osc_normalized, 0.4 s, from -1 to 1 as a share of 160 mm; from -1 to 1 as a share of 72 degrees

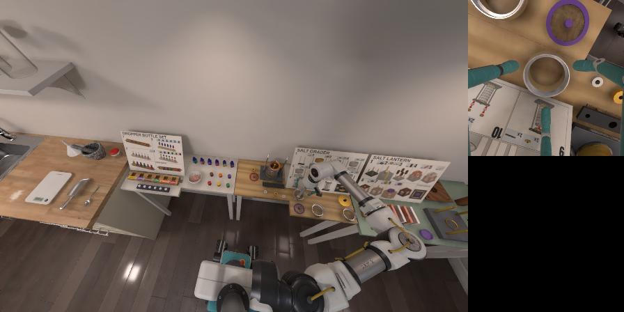R 513 -357 915, 0 0 -100, 10 100 0, 87, tips 0 -50 200, 43 25 199, -44 25 199. Base. Camera 74 1 1877, 56 10 -82, 16 -99 -1

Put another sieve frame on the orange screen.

[-0.004, 0.002, -0.178, 0.000, 0.000, 0.000, 0.12, 0.000, 0.033, 0.000, -0.027, -0.020, 0.000, 0.031, -0.019, 0.000, 0.000, 0.000, 0.000]
